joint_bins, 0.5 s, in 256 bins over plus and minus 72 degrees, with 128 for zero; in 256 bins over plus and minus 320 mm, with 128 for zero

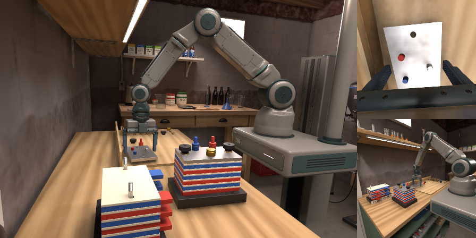R joints 14 45 1 99 -1 36 71, 577 -122 900, 1 0 -100, -99 -10 -1, 107. Torso joints 590. Base. Camera 680 756 1180, -28 -95 -17, -96 27 4

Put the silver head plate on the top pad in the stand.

128 129 128 128 128 127 128 199 128 128 128 128
